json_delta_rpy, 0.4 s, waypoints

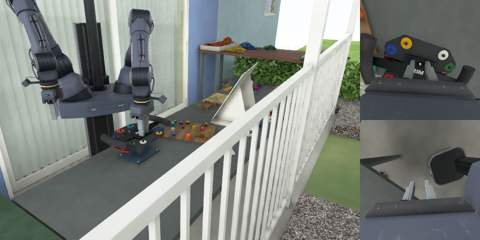R 321 -262 158, 0 0 -100, -96 28 0, 27. L 553 42 116, 0 0 -100, 64 -76 0, 27. Base. Camera 1523 -306 597, -81 43 -39, 47 88 0

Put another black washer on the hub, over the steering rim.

{"right": {"position": {"x": 0.2, "y": -0.1, "z": -0.1}, "rotation": {"roll": -0.1, "pitch": 0.0, "yaw": 0.0}}, "left": {"position": {"x": -2.3, "y": 3.3, "z": 16.2}}}
